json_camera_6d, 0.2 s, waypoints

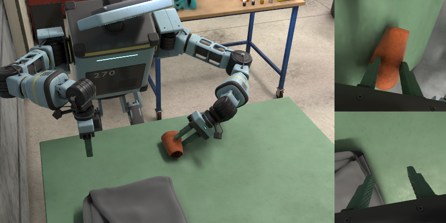R -262 119 1415, 2 86 51, -24 -49 84, 61. L 53 109 1627, -79 58 20, -57 -59 -57, 35. Base. Camera 1091, 0 -81 -59
{"right": {"position": [-0.262, 0.119, 1.415], "rotation": [-0.971, 0.141, -0.194, -0.238, -0.493, 0.837], "gripper": 0.061}, "left": {"position": [0.053, 0.109, 1.627], "rotation": [0.217, 0.564, -0.797, -0.575, -0.587, -0.571], "gripper": 0.035}, "base": [0.000, 0.000, 0.000]}

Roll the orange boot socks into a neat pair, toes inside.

{"right": {"position": [-0.262, 0.119, 1.415], "rotation": [-0.971, 0.141, -0.194, -0.238, -0.493, 0.837], "gripper": 0.061}, "left": {"position": [0.056, 0.106, 1.626], "rotation": [0.216, 0.568, -0.794, -0.586, -0.576, -0.571], "gripper": 0.037}, "base": [0.000, 0.000, 0.000]}
